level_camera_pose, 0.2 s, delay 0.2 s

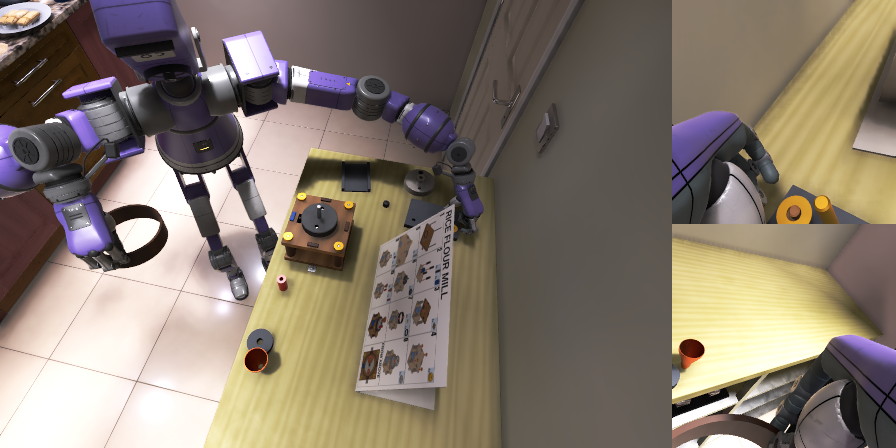R -397 608 326, 0 100 0, 38 0 -93, 0, tips 14 40 124, 19 54 125, 4 51 125, -12 45 121. L 362 889 586, -18 98 -13, -58 0 81, 27, tips 16 -18 106, 16 -76 108, 6 -44 74, -10 -40 66. Base. Camera 1786, 1 83 55, 100 -1 0
R401652332500600500538500407000t500500500i500500500m500500500r500500500 L591722396482598487442500581027t500500500i500500500m500500500r500500500 B500500500

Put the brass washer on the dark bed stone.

Rt505530485i501482492m501493496r500498499 L590727396482598487441500581027i500501500
